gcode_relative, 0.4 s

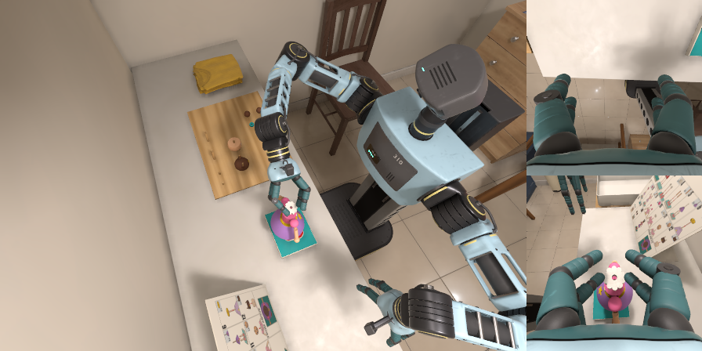R 478 46 286, 7 82 -57, 100 -8 0, 29, tips 19 -23 131, 19 22 131, -19 23 131, -19 -22 131. L 377 361 211, 0 0 -100, 0 -100 0, 112, tips 19 66 131, 19 -66 131, -19 -66 131, -19 66 131. Base. Camera 635 244 945, -16 -43 -89, -92 39 -2

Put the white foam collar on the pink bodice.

T1 G91 G1 X0.1 Y0.0 Z-18.3 A0.0 B0.0 C0.0 S29.3
T1 M100 (middle) 0.0 -0.1 1.1
T1 M100 (ring) 0.0 0.0 1.0
T2 G91 G1 X-0.1 Y-0.3 Z0.1
